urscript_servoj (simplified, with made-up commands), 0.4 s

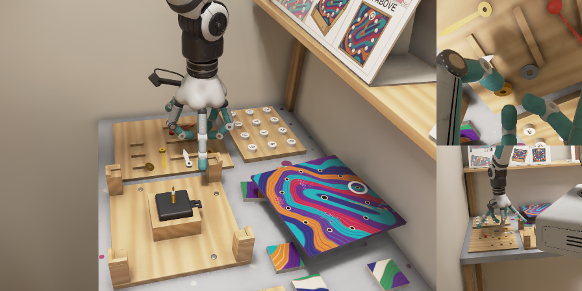R joints 27 48 97 0 35 21, 554 -251 50, 0 0 -100, 68 -73 0, 29, tips 0 -22 133, 113 -36 129, 13 18 133, -13 18 133, -110 -36 132. Torso joints 787. Base. Camera -55 -494 510, 76 25 -59, 35 -94 5
servoj([0.4701, 0.8395, 1.6902, -0.0062, 0.6118, 0.3589])
rq_move(209)
set_thumb([0.000, -0.022, 0.133])
set_index([0.113, -0.036, 0.129])
set_middle([0.013, 0.018, 0.133])
set_ring([-0.013, 0.018, 0.133])
set_little([-0.110, -0.036, 0.132])
set_torso([0.787])
set_base([0.000, 0.000, 0.0000])

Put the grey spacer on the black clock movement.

servoj([0.4525, 0.8885, 1.6215, 0.0072, 0.6334, 0.4975])
set_thumb([0.000, -0.023, 0.133])
set_index([0.113, -0.037, 0.129])
set_ring([-0.014, 0.019, 0.133])
set_little([-0.114, -0.037, 0.128])
set_base([0.000, 0.000, -0.0001])
